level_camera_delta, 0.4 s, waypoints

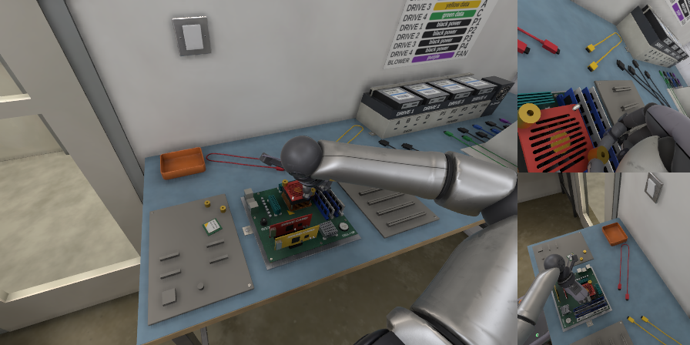R 132 419 386, 0 100 0, 71 0 70, 4, tips 15 27 90, 16 49 91, 6 38 52, -8 36 47. Base. Head -30 42. Camera 477, 0 67 74, 100 0 0

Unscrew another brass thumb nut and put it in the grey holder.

R499500501500409500496t501509496i501491496m500500500r500500500 B500500500 E499500
